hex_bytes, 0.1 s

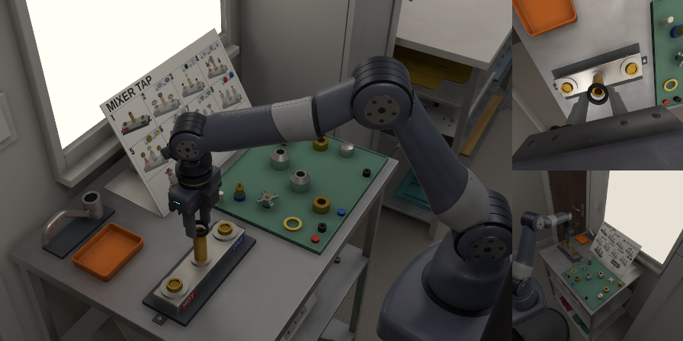R -108 920 898, 0 100 0, 52 0 85, 38. Base. Camera 1917, 1 65 76, 100 -1 0

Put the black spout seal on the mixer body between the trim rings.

806802822800800800A98800800800
